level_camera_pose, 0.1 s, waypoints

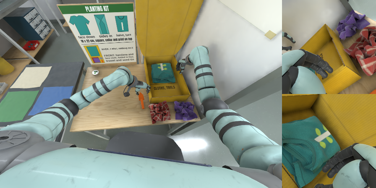R 276 511 502, 3 99 -15, -23 15 96, 22, tips 13 22 104, 18 57 105, 3 57 105. L 10 525 327, 3 100 0, -97 3 -26, 50, tips 13 -8 104, 18 -70 105, 3 -71 105. Base. Head 7 55. Camera 1441, 0 86 52, 100 0 0
R569628376503599485477515596022t500500500i500500500m500500500 L503631332503600500403503474050t500500500i500500500m500500500 B500500500 E500500

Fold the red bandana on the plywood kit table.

R570627374503599488477513597022 L503630330503600501404503473050i500499500 B487490505
